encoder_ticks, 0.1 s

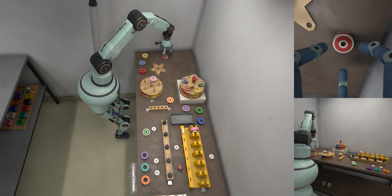R joints -32 40 83 -6 50 -33, 474 310 77, 0 -1 -100, 36 93 -1, 61, tips 0 -38 146, 34 20 146, -33 19 146. Torso joints 270. Base. Camera 242 -947 1290, 3 54 -84, 100 -5 0
1680,2507,2989,1980,2622,1672,61,0,-38,146,34,20,146,-33,19,146,270,0,0,2048

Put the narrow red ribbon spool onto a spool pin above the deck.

1681,2519,2990,1979,2609,1673,62,0,-39,146,34,20,146,-34,19,146,270,0,0,2048
